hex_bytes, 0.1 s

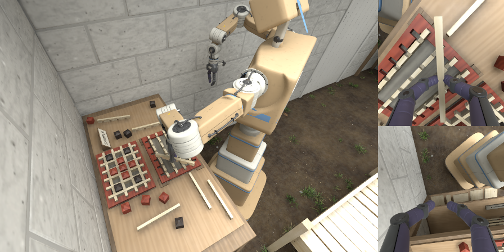R 157 737 1100, 0 100 0, 28 0 -96, 20, tips 0 -19 146, 0 18 147. L -60 813 546, 0 100 1, -26 1 -97, 6, tips 0 12 145, 0 -11 146. Base. Camera 1718, 1 73 69, 100 -1 0

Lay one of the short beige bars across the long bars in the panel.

800800800800800800D5780080080080080080077F74A8038077FB724FFF800800800800800800800800800
